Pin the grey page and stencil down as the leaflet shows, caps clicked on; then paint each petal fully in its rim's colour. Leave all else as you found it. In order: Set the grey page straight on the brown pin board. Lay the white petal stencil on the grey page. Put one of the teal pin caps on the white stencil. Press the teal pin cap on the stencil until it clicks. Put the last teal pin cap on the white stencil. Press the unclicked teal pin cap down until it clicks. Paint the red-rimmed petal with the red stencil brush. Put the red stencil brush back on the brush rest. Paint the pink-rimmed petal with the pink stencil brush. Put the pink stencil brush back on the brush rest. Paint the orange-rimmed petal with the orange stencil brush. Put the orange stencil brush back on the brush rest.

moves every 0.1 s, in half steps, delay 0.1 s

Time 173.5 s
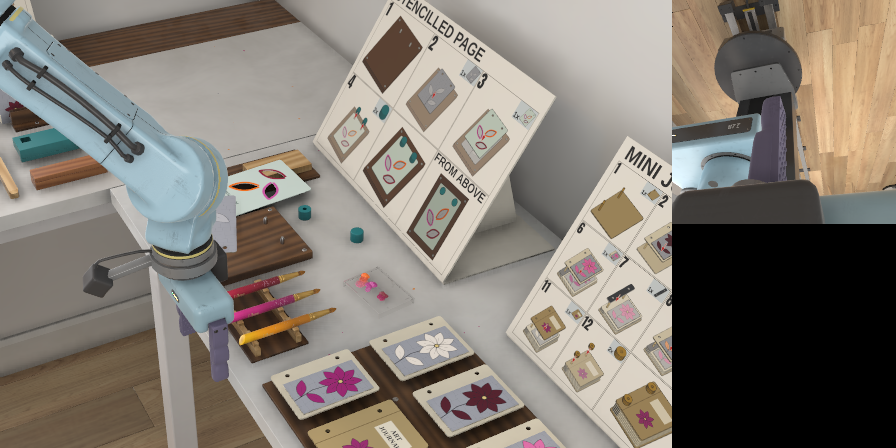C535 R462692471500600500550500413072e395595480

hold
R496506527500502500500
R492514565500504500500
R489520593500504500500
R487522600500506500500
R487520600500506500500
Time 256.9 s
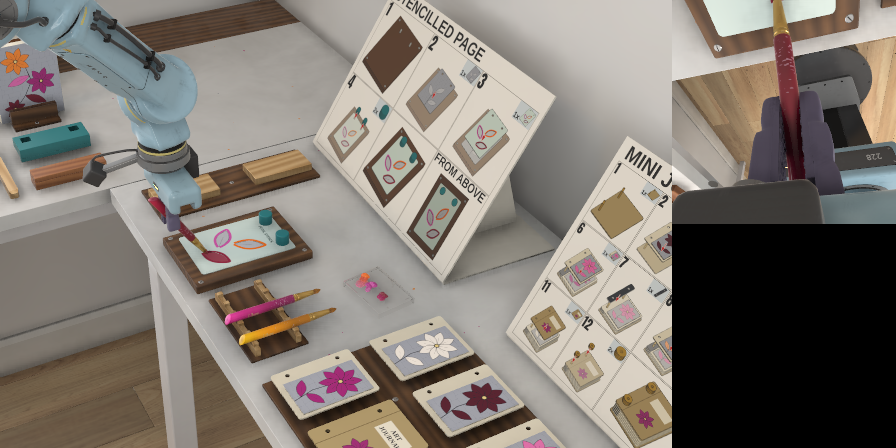C535 R447709548500600500548500412010e410605499

R511476501
R517462504
R512470505
R506488500
hold
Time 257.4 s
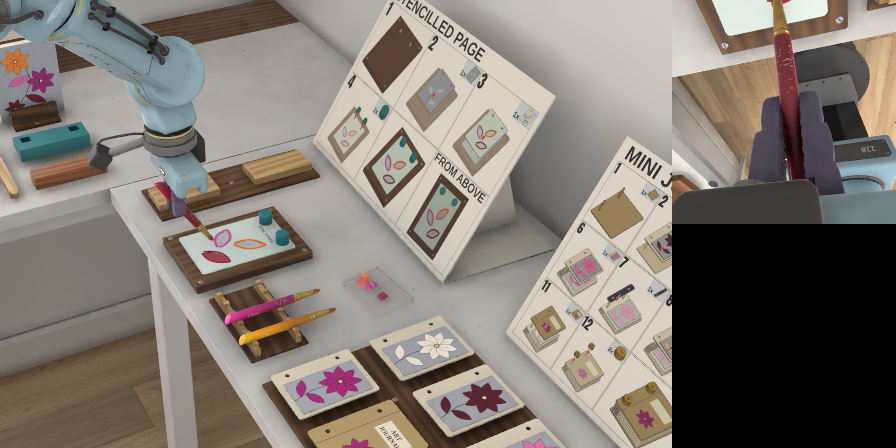C535 R449703548500600500548500412010e408603497

R500500500
hold
hold
R514508491508502488500
R527516485518504477500
R530518483522504474500
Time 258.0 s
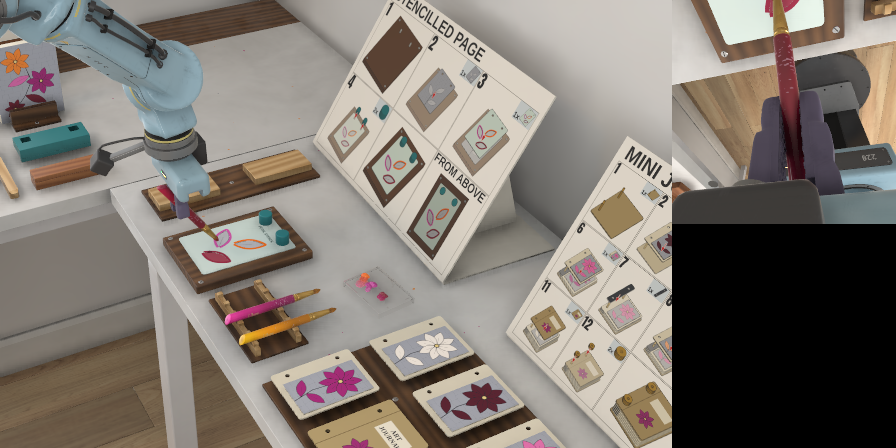C535 R451704547505600504547501412010e408603496

R530518483523504475500
R530518483523504475500
R530518483525504474500
R528518484525504474500
R528520484525504477500
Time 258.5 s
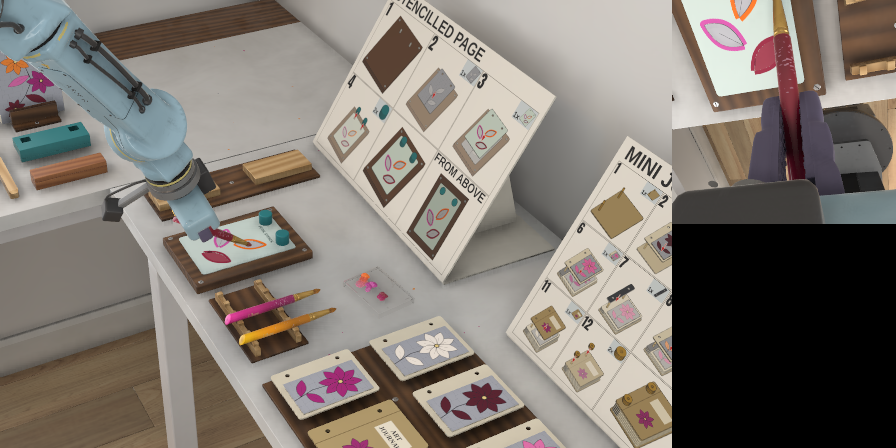C535 R459710543529592525545510411010e405601493

R528522484523504475500
R528524484522502474500
R527522485518502472500
R527522482515504469500
R526520484511504467500
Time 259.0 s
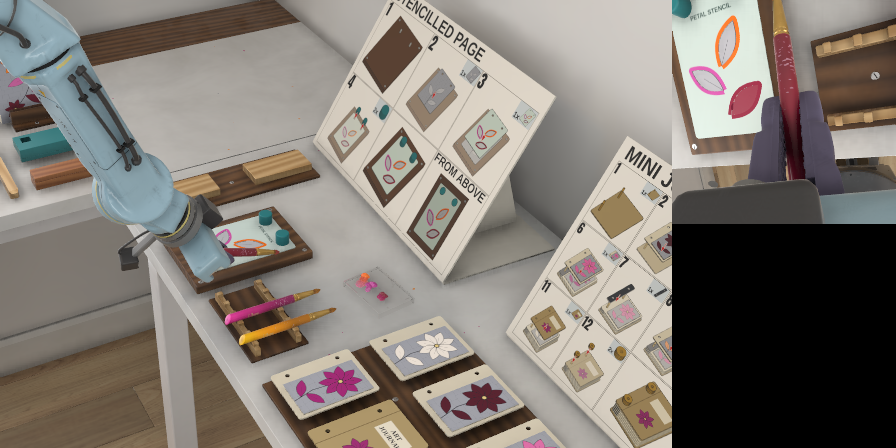C535 R467716538551576541546516413010e407604499

R526518484506504466500
R524516485500504466500
R520516486499504467500
R514522488498502473500e532542544
R511526491499502480500e532542538
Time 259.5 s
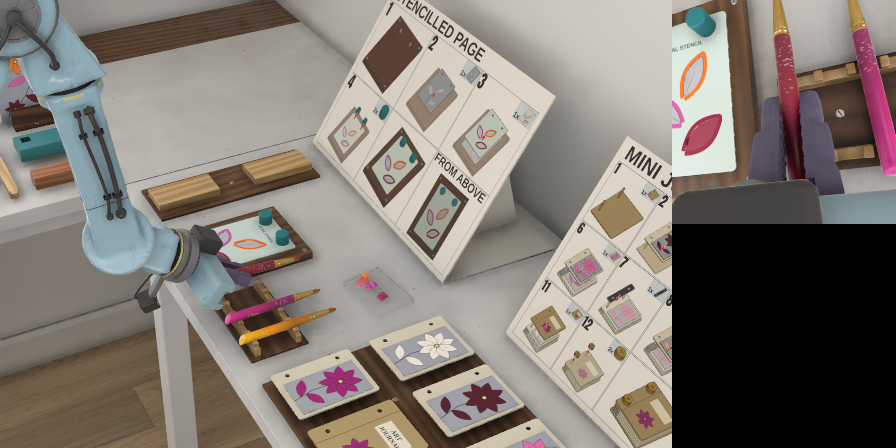C535 R473720533572556540546504412010e415612510

R506526498498500488500e528534524
R502524499
R500514500500500500500
R500504500501500502514
hold
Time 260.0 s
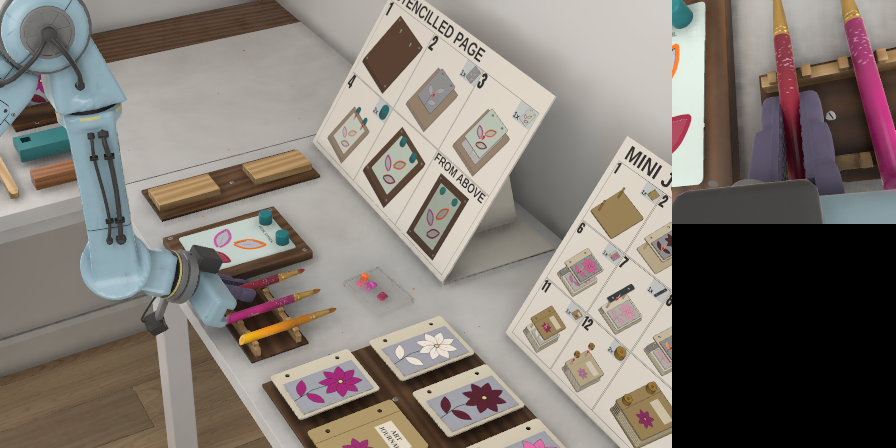C535 R474726533576551540546500411010e421619516

hold
hold
hold
hold
hold
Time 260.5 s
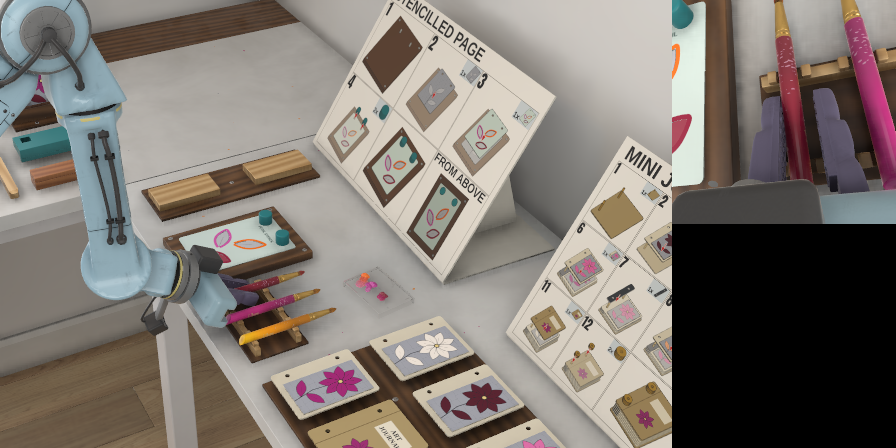C535 R474726533576551540547500412023e421619516

hold
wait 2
R500484503
R500466503
R502454493
R512458480
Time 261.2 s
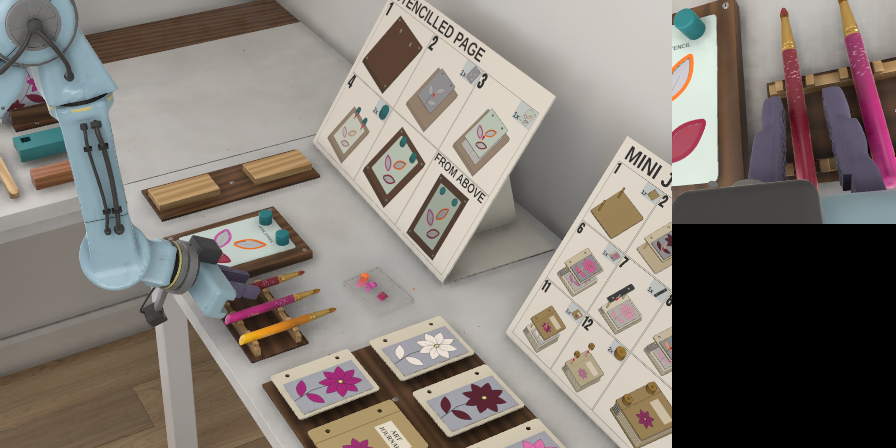C535 R474721533576551540547500412024e418616515

R525476458500498497500
R530500446500496497500
R520508462
R507504486
hold
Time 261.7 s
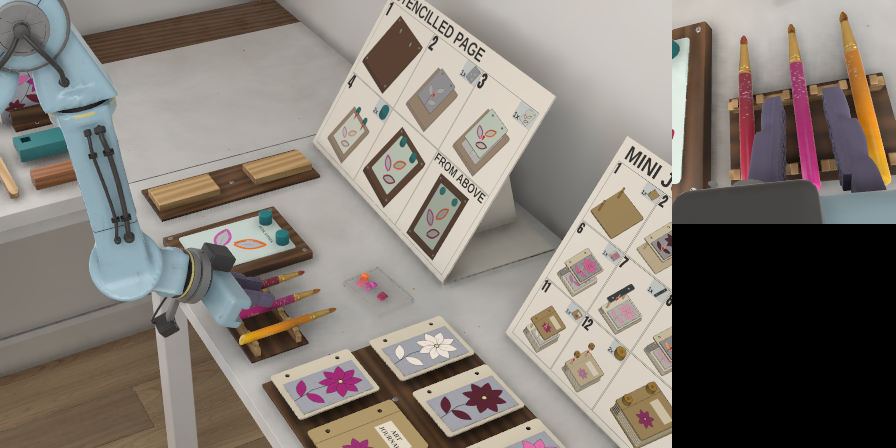C535 R479718523576550541548500412024e419613506

R500500500
R500502500
R498514501
R497528503
R497530500
R499528498
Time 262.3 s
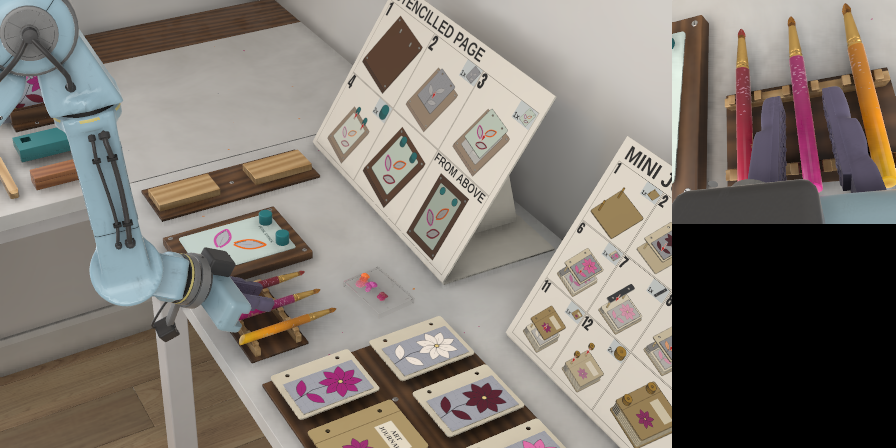C535 R479721524576550541548500412024e422616507

R500522497
R500518497
R502510499
hold
R500500500
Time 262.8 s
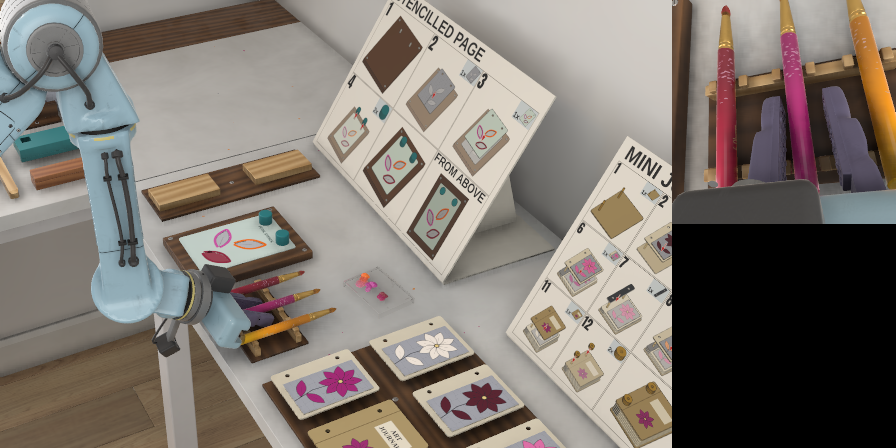C535 R479726523576550541548500412024e426620508

R500500500500500500476
R500500500
hold
hold
hold
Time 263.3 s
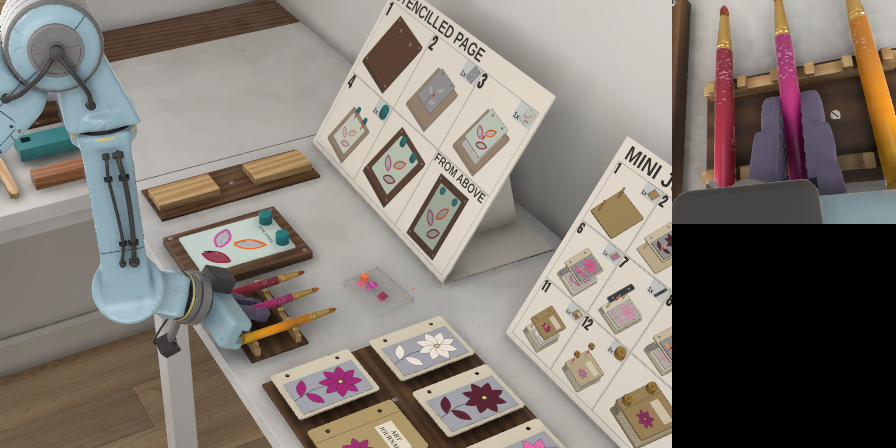C535 R479726523576550541548500412010e426620508

hold
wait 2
R503476503500498503500
R507454505498498507500
R518456509490500516500e442452499
R529474512484502524500e450464506
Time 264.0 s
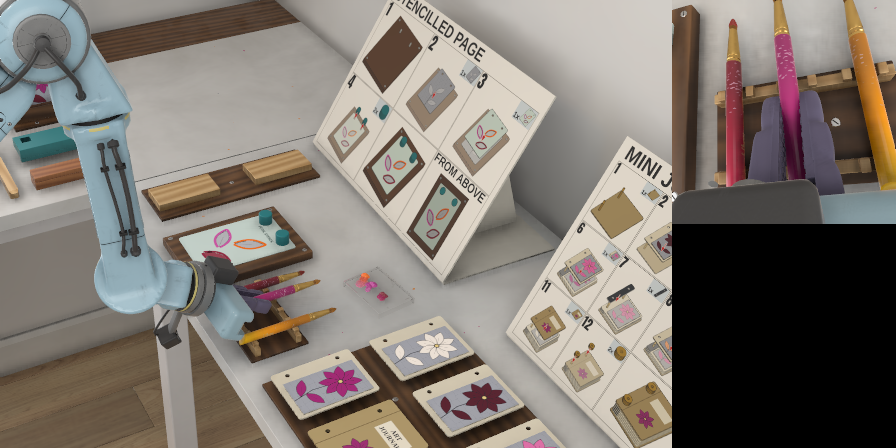C535 R480721524574552542549500413010e422616506

R533482514479502528500e465474498
R535482510476502528500
R535484510472504526500
R533486509471506524500
R533484509470506523500
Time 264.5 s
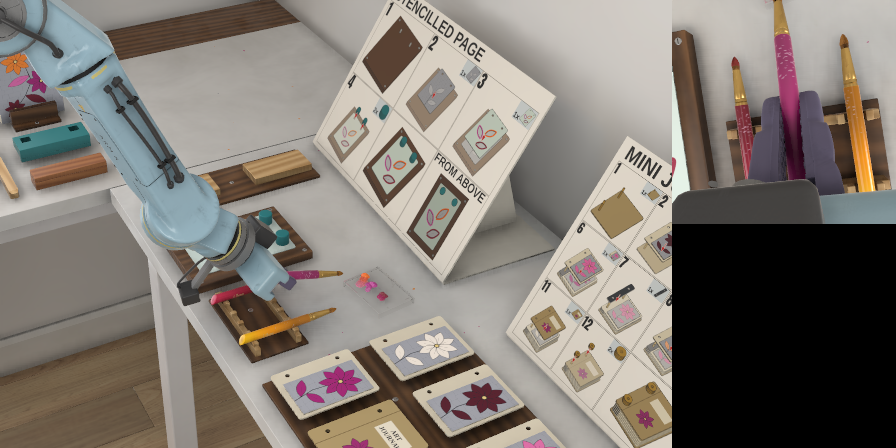C535 R488716527560575528547495412010e414609505

R534484506471508522500
R532484507474508525500
R532484507475508526500
R533482509480508530500
R529484512486506533500
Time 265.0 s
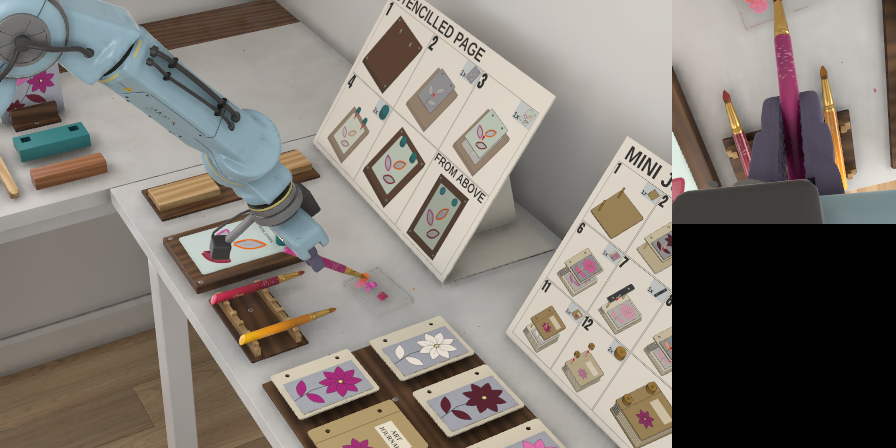C535 R497711529542591503544482412010e421612499

R529484512491504536500
R527484514497500537500
R526488512504498536500
R523492512508498535500
R515496508507498523500
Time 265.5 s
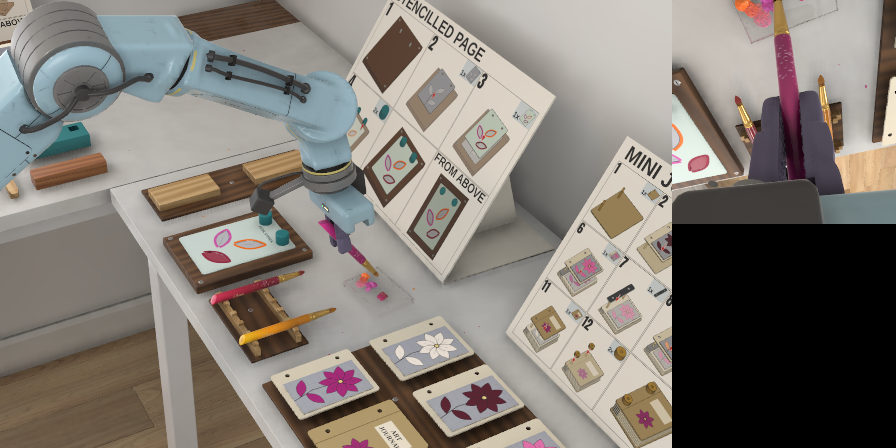C535 R505707533511599497547492412010e434624498

R507498505503500510500
hold
hold
R497512497
R496522495
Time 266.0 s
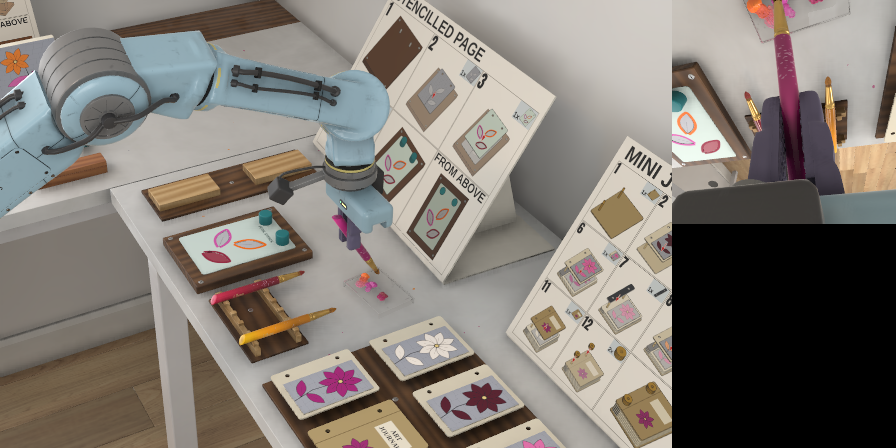C535 R507706534500600500548500412010e439630498

R496524495
R499516498
R497508500
R497508500
R496508498
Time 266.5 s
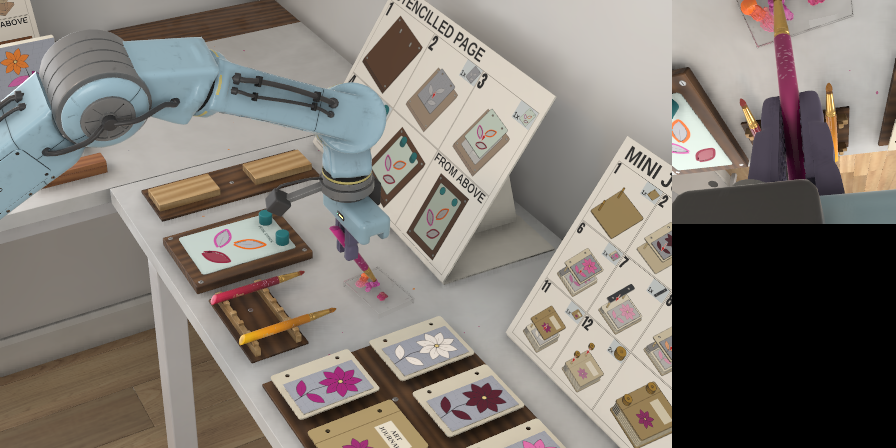C535 R507710534501600500548500412010e439630497

R496504498
R491488502
R479470510
R448470523
R418482533
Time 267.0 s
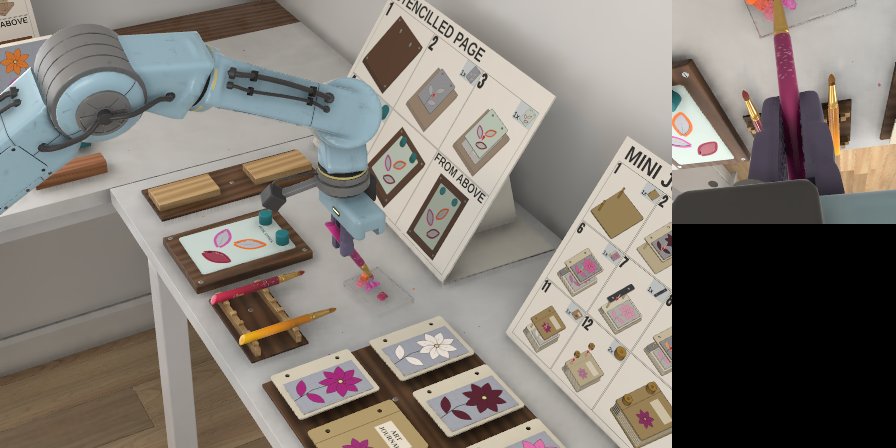C535 R504707534500600500548500412010e437628497

R404490539498498501500
R403490540
R402490538
R402492538
R402494538
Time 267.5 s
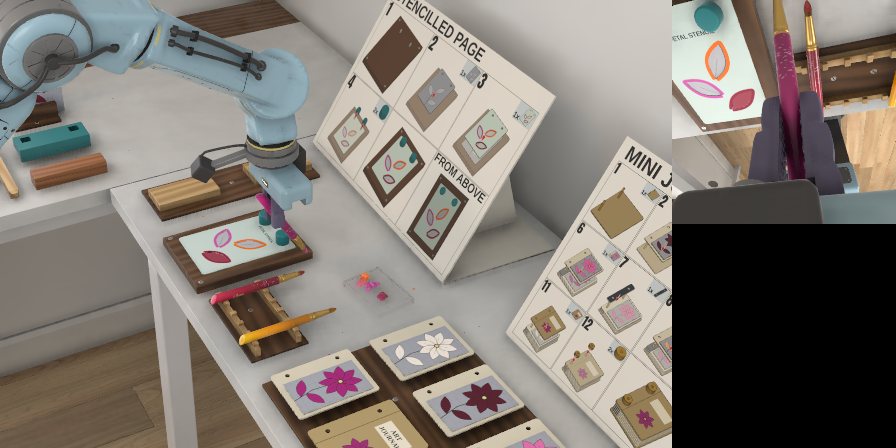C535 R479704544500600500548500412010e423614500

R403498540
R406506537
R415516532
R447512521
R481504508
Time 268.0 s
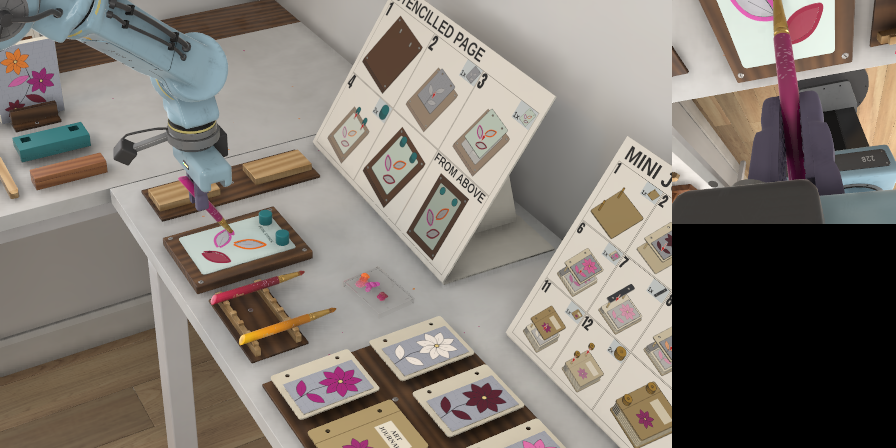C535 R454705554500600500548500412010e410606505

hold
R500500500
hold
hold
R499510498
R497518497
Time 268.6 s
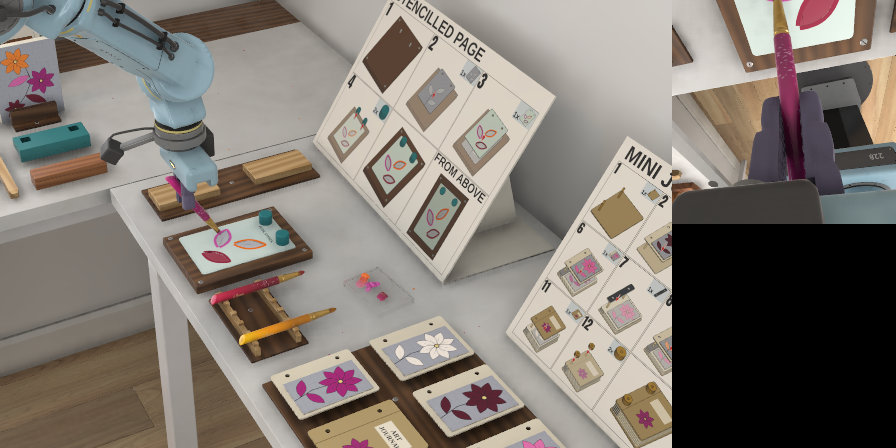C535 R451706555500600500548500412010e409606505

R499520496
R498514494
R499508490
R500504487
R500504494
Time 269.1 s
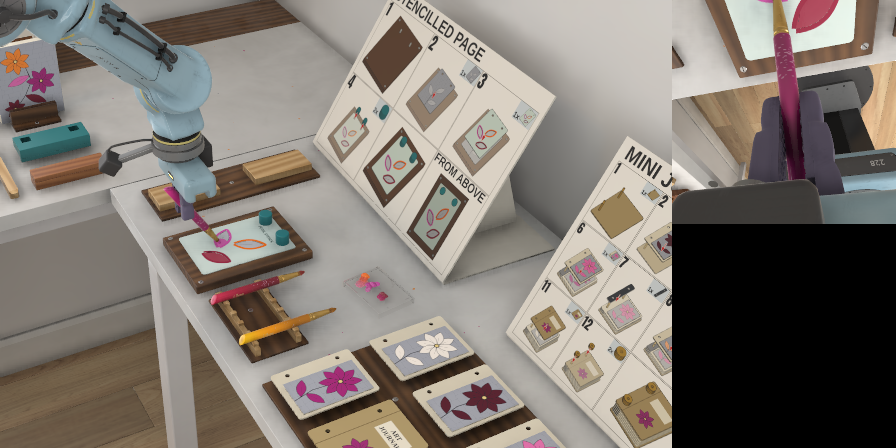C535 R451709554501600501549500413010e410607505

R500504506
R501504517e511510507
R502504524
R503504529
R502504530
